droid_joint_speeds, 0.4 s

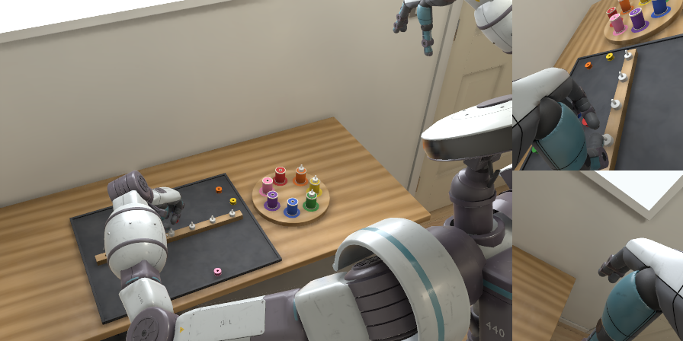R joints 103 63 -46 106 -112 99 -140, 695 -400 531, 0 0 -100, 99 -14 0, 119, tips 21 -14 152, 30 130 154, 6 130 155. L joints 63 42 -36 76 79 -70 -45, 801 323 59, 0 0 -100, -54 84 0, 0, tips 24 -43 133, 27 -72 135, 9 -54 92. Torso joints 494. Camera -356 694 1272, 66 -38 -64, -49 -87 1

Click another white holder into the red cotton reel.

[0.00, 0.00, 0.00, 0.00, 0.00, 0.00, 0.00, 0.00, 0.000, 0.000, 0.000, 0.000, 0.000, 0.000, 0.000, 0.000, 0.000, 0.01, 0.00, -0.01, -0.01, 0.01, 0.01, -0.01, 1.00, 0.000, 0.000, 0.000, 0.000, 0.000, 0.000, 0.000, 0.000, 0.000, 0.000]
